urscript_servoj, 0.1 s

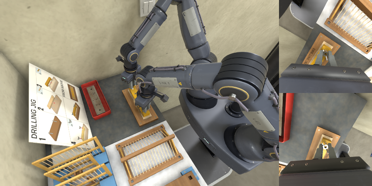R joints 52 20 35 114 -41 50 -110, 368 -365 883, 0 0 -100, -89 -47 1, 17. L joints -49 61 4 79 -19 58 3, 367 -193 884, 0 0 -100, 88 47 0, 17. Torso joints 490. Base. Camera 562 177 1530, -25 -57 -78, -91 42 -2
servoj([0.9038, 0.3463, 0.6055, 1.9961, -0.7213, 0.8732, -1.9123]) # right
rq_move(216) # right
servoj([-0.8626, 1.0597, 0.0767, 1.3776, -0.3330, 1.0142, 0.0454]) # left
rq_move(216) # left
set_torso([0.490])
set_base([0.000, 0.000, 0.0000])

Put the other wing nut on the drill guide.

servoj([0.8984, 0.3575, 0.5976, 2.0017, -0.7353, 0.8609, -1.8993]) # right
rq_move(255) # right
servoj([-0.8609, 1.0690, 0.0748, 1.3797, -0.3351, 1.0028, 0.0466]) # left
rq_move(255) # left
set_base([0.000, 0.000, 0.0003])
